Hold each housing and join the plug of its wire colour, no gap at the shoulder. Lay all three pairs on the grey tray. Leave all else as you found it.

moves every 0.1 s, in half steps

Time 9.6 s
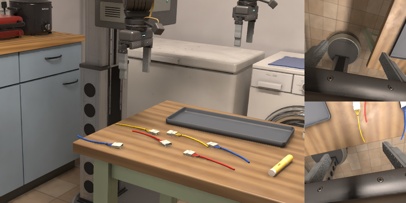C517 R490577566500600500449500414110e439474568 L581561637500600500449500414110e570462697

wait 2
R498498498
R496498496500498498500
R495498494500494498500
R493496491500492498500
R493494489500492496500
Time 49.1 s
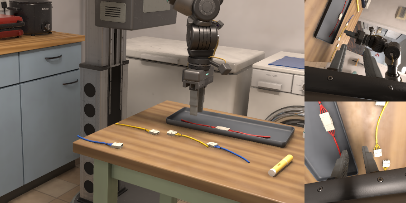C517 R532600555500600500452500412029e481503561 L546558630508537408503407463036e598490708

R390512467500502500500
R420518475e425522490
R449522486
R476520494500502502500
R492512497
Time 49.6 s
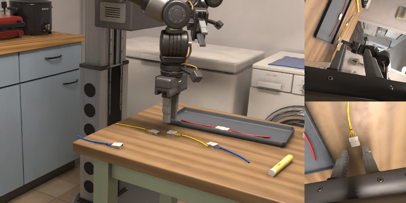C517 R517605550500600500451500413029e463507558 L546558630508537408503407463036e597490708

hold
hold
hold
R500504502
R500512502
R500526502
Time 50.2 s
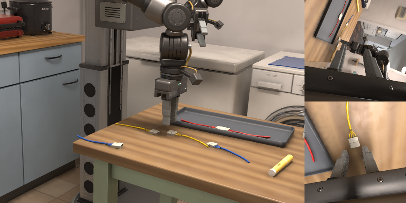C517 R517607550500600500451500413029e464508558 L546558630508537408503407463036e597490707

R500536500500498500500
R500536500
R500528500
R500516502
R500506502500500498470
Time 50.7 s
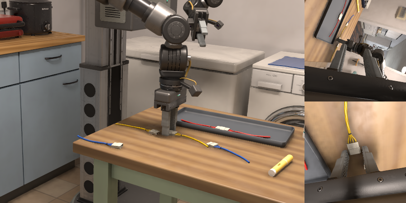C517 R517615550500600500451500413029e466512558 L546558630508538408503407463036e597490707

hold
hold
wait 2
R500492500
R500482500
R500456500
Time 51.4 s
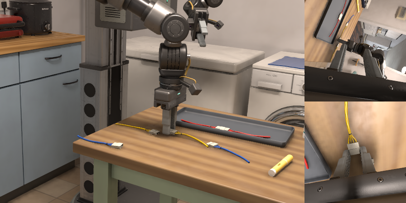C517 R517613550501600500451500413022e465511558 L546558630508538408503407463036e597490707

R500430504e486464501
R503412514502496502500e486456501
R510404529506492502500e496450504
R519414558510486501500 L500500502
R529428587514480501500
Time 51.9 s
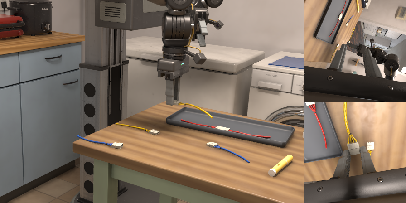C517 R518593555501600502455502411022e462500559 L546558630508538408503407463036e597490708

R534442605518474501500
R537446615520470500500
R538450620522470498500e538472507
R538450621522470498500
R538450621522470496500
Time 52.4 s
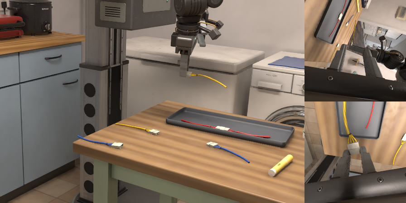C517 R528577586499598520481519404022e471493560 L546558630508538408503407463036e598490708

R538448621521470494500
R538446625521472494500e553476516
R538446627521474494500e557474519
R530452621516480495500e557480521
R523458606510488497500e551480520
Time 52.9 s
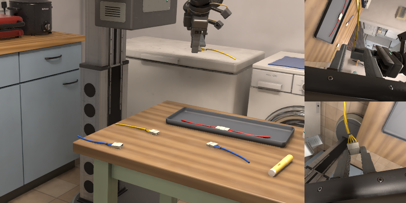C517 R537563618497594535504535406022e485487565 L546558630508537408503407463036e598490708

R515468582506494498500e541484517
R509478559504496498500e529486514
R505488535
R503492516502500500500
hold
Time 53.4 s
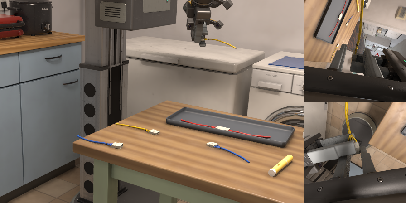C517 R540558631497593537508537407022e492484568 L546558630508537408503407463036e597490708

R500500502
R500500502
hold
L500500500500500500484
hold
R500500500500498502500 L500500500500500500464
hold
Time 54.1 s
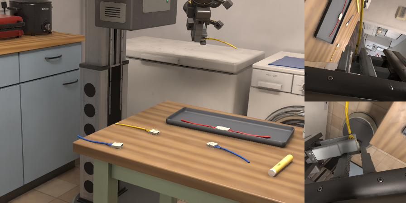C517 R540558632497593537508537408022e492484568 L546558630508538408503407463019e597490707

R502500500498500502500
hold
R500500500500502500510
R500500500500502500508
hold
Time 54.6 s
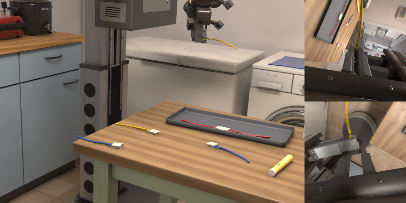C517 R540558632496593537508537408022e493484569 L546558630507538408503407463006e598490708

hold
hold
hold
R498500500
R494498500
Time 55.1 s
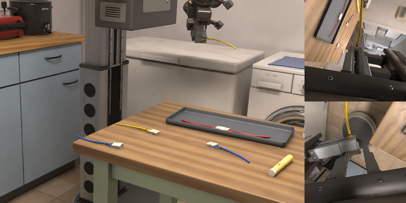C517 R540558632496593537507537407031e493484569 L546558630508538408503407463006e597490707

R486498499
R472498496
R461500489498502500500
R459512467496506502500
R462526445492512505500
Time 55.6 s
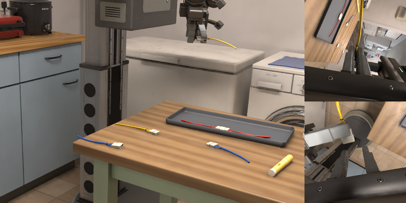C517 R533558628497593535505536407030e485485566 L546558630508537408503407463006e597490708

R462542421489518507500 L500500500500498506500
R464552403485524507500e441524479 L500500500499494516500
R463558391483526507500e436526479 L500500500497484540500
R461556390484526505500e439518487 L500500500495474562500
R459558390484526505500e441516489 L500500500493466582500e509522507
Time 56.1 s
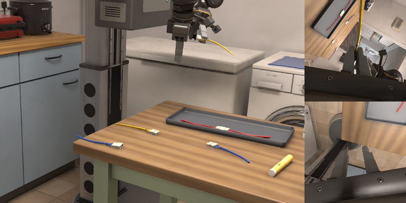C517 R522572603497597525483524404030e470491561 L546558630508538408532411466006e599493709

R461556390484528505500e445520491 L500498500492462594500
R461558388482528505500e450530492 L500500502492458602500
R463558389482528503500e452532494 L500500502490458602500e515536511
R461560388484528501500e454532496 L500500500490458602500
R461560388484528501500 L500498500492460602500
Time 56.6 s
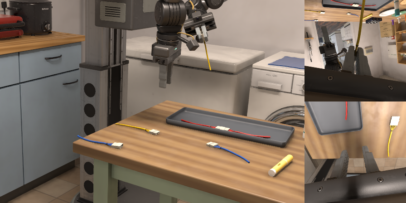C517 R512587574499599512459510409030e456498559 L546558630508537408596473497006e603501711

R463562393482526501500 L500500500492460602500
R466566401484524501500 L500500500492458602500e507536509
R478560428488518499500 L500500500492458602500e506528504
R486550453492512499500 L500500502492458602500
R494532475494506498500 L500500502492458602500
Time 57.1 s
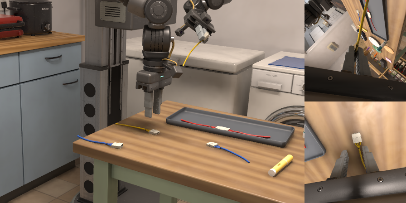C517 R504603552500600501443501418030e451506558 L546558630508538408573561531006e605511714

R501514492 L502500502492460600500e507534511
R502504500 L502500502493464590500
L500498500494468576500
L498498500496478550500
L498500500498488528500
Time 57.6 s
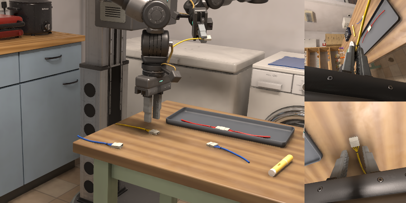C517 R504605551501600500442500418030e451507558 L546558630508538408502592538006e606517715

hold
hold
hold
hold
R500504500
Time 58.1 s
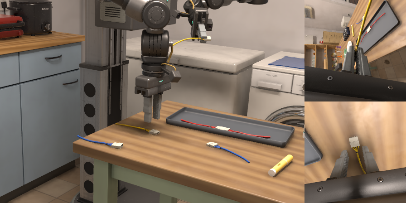C517 R504605551501600500442500418030e451507558 L546558630508538408497593538006e606518716

R500512500 L500500500
R500524500
R500534500e506526498
R500536502e506528498
R498532502 Le500502502
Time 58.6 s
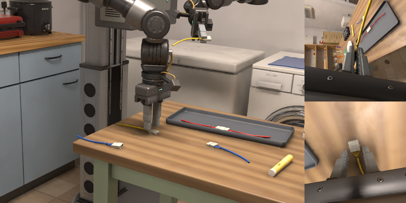C517 R504612551500600500442500418030e452512558 L546558630508538408497593538006e606518716

R500518500500500500500
R500508500500500500469
hold
hold
hold
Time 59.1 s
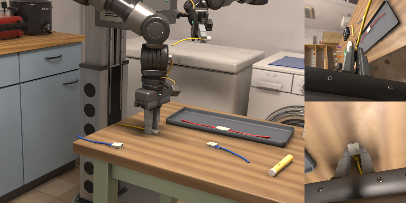C517 R504615551500600500442500418021e453513558 L546558630508538408497593538006e606518716

R500498500
R500492500
R500480502
R500454502
R502428502500498500500
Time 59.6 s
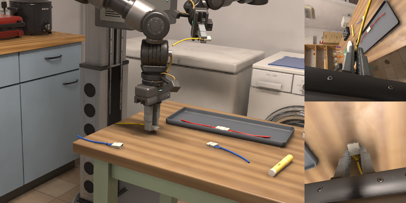C517 R504610551501600500442500418020e451511558 L546558630508538408497593538006e606518716

R505412508502490502500
R511412515502480502500
R524428530504460500500
R534448545506442500500e530468500
R544464554508428499500e540468499
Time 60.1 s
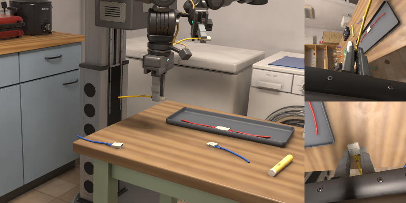C517 R509590557500600503467503406020e451503559 L546558630508538408497593538006e606518716

R545470558508424499500e548462502 Le500500500
R545474560508422497500e550464504
R545476560508422495500
R545476560509422493500
R545476560509422493500
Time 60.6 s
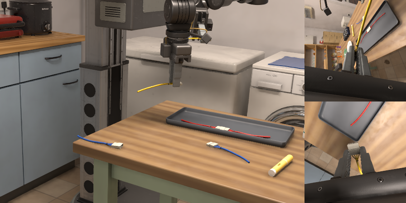C517 R521583573499600510538509408020e464495559 L546558630508538408497593538006e606518716

R545476560509422491500
R545476560511422491500
R545476560509422489500e549476512
R545474560509424489500e549474514
R545474560509424487500e549476516
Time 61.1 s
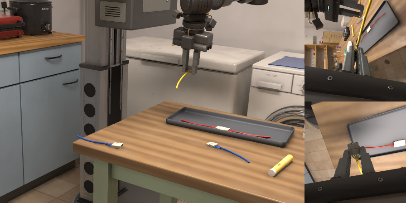C517 R533577589499599517590509458020e477490562 L546558630508538408497593538006e606518716

R545474558509424485500
R545474558509424485500
R545476560509424483500
R545476560509424483500
R545476558510424481500
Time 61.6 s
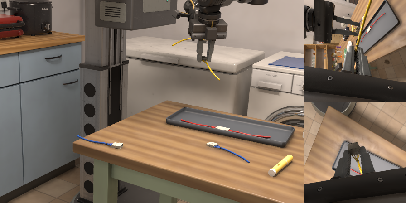C517 R545570604498597524596495527020e490485567 L546558630508538408497593538006e606518716

R545474560510424479500
R545474560510424479500
R545474560510424479500
R545476560510426477500
R545476560510426475500
